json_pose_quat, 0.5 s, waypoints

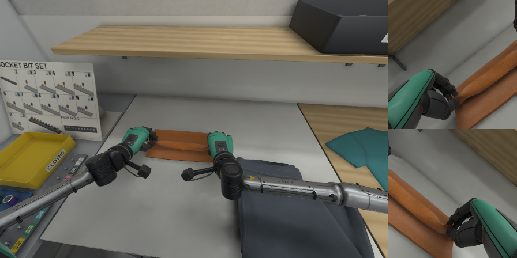R 501 6 841, 51 10 -86, 84 16 52, 0, tips 16 44 122, 20 59 127, 4 56 126, -13 49 121, -28 51 109. L 495 228 842, 52 -9 -85, -84 13 -53, 0, tips 17 -42 122, 21 -59 126, 4 -56 125, -13 -52 122, -28 -53 109. Base. Head 8 38. Camera 140 12 1296, 69 11 -71, 14 -99 -2
{"right": {"position": [0.501, 0.006, 0.841], "rotation": [0.170, 0.614, 0.742, 0.207], "gripper": 0.000, "thumb": [0.016, 0.044, 0.122], "index": [0.020, 0.059, 0.127], "middle": [0.004, 0.056, 0.126], "ring": [-0.013, 0.049, 0.121], "little": [-0.028, 0.051, 0.109]}, "left": {"position": [0.495, 0.228, 0.842], "rotation": [0.175, -0.626, 0.730, -0.211], "gripper": 0.000, "thumb": [0.017, -0.042, 0.122], "index": [0.021, -0.059, 0.126], "middle": [0.004, -0.056, 0.125], "ring": [-0.013, -0.052, 0.122], "little": [-0.028, -0.053, 0.109]}, "base": [0.000, 0.000, 0.000], "head": [0.139, 0.665]}

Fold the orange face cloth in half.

{"right": {"position": [0.500, 0.006, 0.840], "thumb": [0.018, 0.063, 0.114], "index": [0.020, 0.042, 0.120], "middle": [0.004, 0.048, 0.122], "ring": [-0.013, 0.050, 0.121]}, "left": {"position": [0.494, 0.229, 0.840], "rotation": [0.176, -0.627, 0.729, -0.210], "thumb": [0.017, -0.062, 0.113], "index": [0.020, -0.044, 0.120], "middle": [0.004, -0.049, 0.122]}, "head": [0.139, 0.662]}
